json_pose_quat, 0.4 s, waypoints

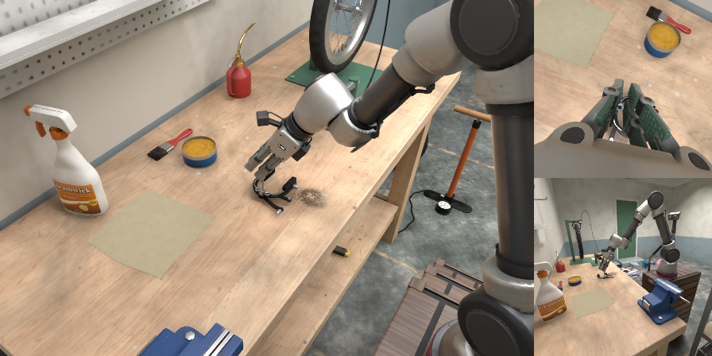R 127 -640 94, 16 -54 -82, -98 -21 -5, 12. Camera 763 -185 755, -62 -42 -67, -57 82 0
{"arm": {"position": [0.127, -0.640, 0.094], "rotation": [0.166, 0.739, -0.605, 0.245], "gripper": 0.012}}

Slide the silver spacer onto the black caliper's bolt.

{"arm": {"position": [0.127, -0.640, 0.087], "rotation": [0.163, 0.742, -0.602, 0.246], "gripper": 0.000}}
